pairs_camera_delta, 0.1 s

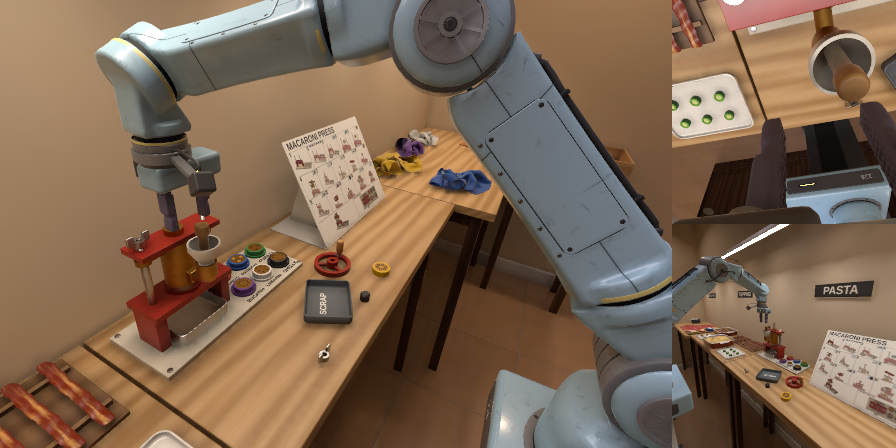R -226 -5 500, -6 87 48, 49 -40 78, 46. Base. Camera 528, 7 -87 -48

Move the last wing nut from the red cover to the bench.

position x=-44 y=+0 z=+4 rotation rx=+0.0 ry=-0.1 rz=+0.3 | base forward=+0 left=+0 turn_left=+0.0
